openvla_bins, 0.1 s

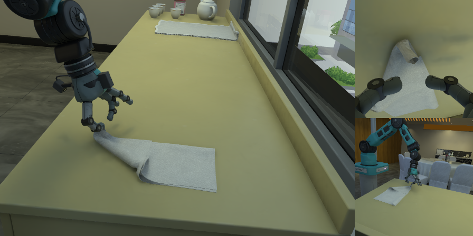R -154 14 711, 29 86 43, 31 -51 80, 24, tips 0 -20 108, 19 86 109, 0 18 109, -19 86 109. Camera 385, 8 -89 -45

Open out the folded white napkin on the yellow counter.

140 128 127 130 135 140 57 128 128 128 128 128 128 128 128 128 128 128 128
